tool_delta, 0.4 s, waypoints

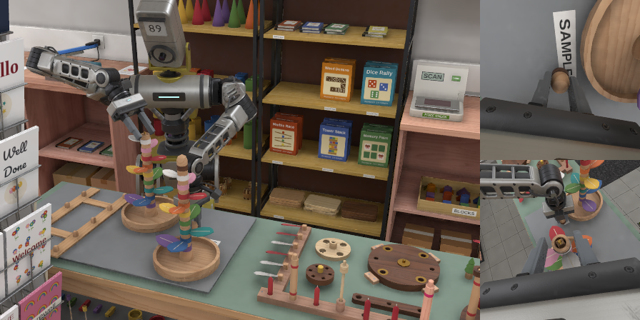R -290 629 1552, 57 69 -45, -62 0 -78, 43. L -143 894 1442, 0 100 0, -62 0 -78, 28. Base. Camera 1800, 0 42 91, 100 0 0

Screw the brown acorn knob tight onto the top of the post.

R492505470501500499526 L484484431500499487472 B500500500
